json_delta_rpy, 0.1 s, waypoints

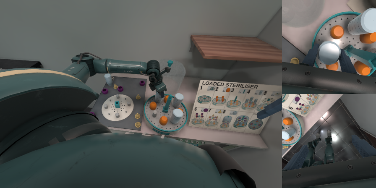R 404 -213 357, 0 0 -100, 0 -100 0, 110. L 485 186 154, 30 -17 -94, -51 -86 -1, 50. Base. Head 36 49. Camera 92 46 596, 53 39 -75, 59 -80 0

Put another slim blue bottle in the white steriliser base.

{"right": {"position": {"x": 0.2, "y": -0.1, "z": 0.1}}, "left": {"position": {"x": 0.3, "y": 0.5, "z": -2.6}, "rotation": {"roll": -0.2, "pitch": 0.3, "yaw": 0.1}, "grip": 0.42}, "base": {"forward": 0.1, "left": 0.0, "turn_left": 0.0}, "head": {"pan": -0.4, "tilt": -0.2}}
